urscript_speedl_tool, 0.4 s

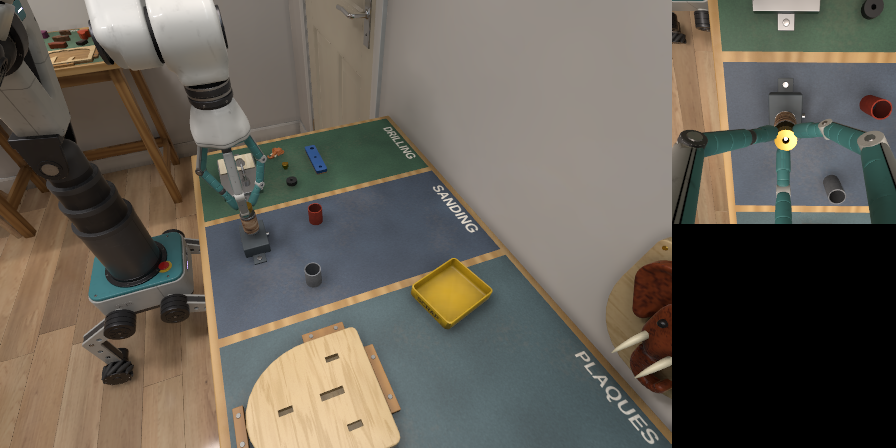R -176 429 448, 0 100 0, 98 0 -18, 17, tips 0 -13 198, 14 8 199, -13 7 199. Base. Camera 534, -1 73 68, 100 2 0

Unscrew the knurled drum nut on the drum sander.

speedl(in_tool([0.000, 0.001, 0.000, 0.00, -0.01, -2.08]), a=5)
rq_move(251)
set_thumb([0.000, 0.003, -0.001])
set_index([-0.002, -0.003, -0.001])
set_middle([0.006, 0.000, -0.005])
set_base([0.000, 0.000, 0.000])
